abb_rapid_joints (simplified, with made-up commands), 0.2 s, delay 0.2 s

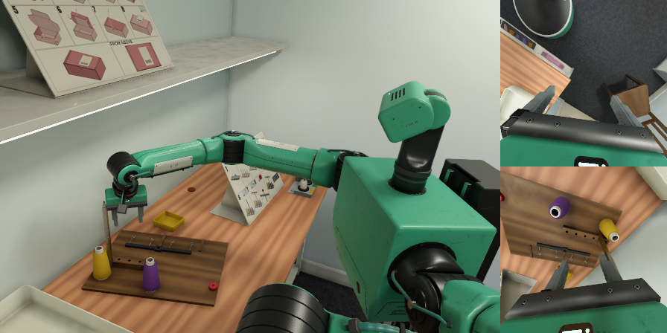R joints 88 31 -85 70 -106 99 -69, 740 -268 225, 6 -24 -97, 96 28 -1, 60. L joints 3 116 11 109 119 -94 21, 433 489 427, 0 0 -100, 0 100 0, 110. Torso joints 619. Base. Camera 491 679 881, -11 -89 -43, -99 8 8
T_ROB_R: MoveAbsJ [88.1,30.8,-85.0,70.1,-106.0,98.9,-68.6], v10, fine, tool0;
T_ROB_R: g_MoveTo 60.3;
T_ROB_L: MoveAbsJ [3.2,116.4,10.8,108.6,119.5,-93.9,21.5], v10, fine, tool0;
T_ROB_L: g_MoveTo 110.0;
Set_torso [619.2];
Set_base [0.0,0.0,0.0];

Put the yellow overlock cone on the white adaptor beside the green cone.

T_ROB_R: MoveAbsJ [87.2,20.2,-87.3,48.9,-109.5,88.9,-91.2], v500, fine, tool0;
T_ROB_L: MoveAbsJ [3.3,116.4,10.8,108.7,119.5,-94.0,21.5], v10, fine, tool0;
Set_base [0.1,0.1,0.0];
